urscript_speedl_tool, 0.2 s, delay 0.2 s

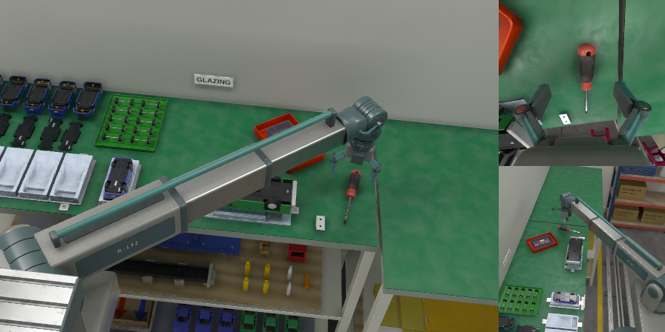R 353 1273 1127, 0 100 0, 97 0 -25, 96. Base. Camera 1337, 4 74 67, 100 -5 0

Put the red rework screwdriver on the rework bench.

speedl(in_tool([-0.050, -0.048, -0.080, 0.00, 0.00, 0.00]), a=5)
rq_move(0)
set_base([0.000, 0.000, 0.00])
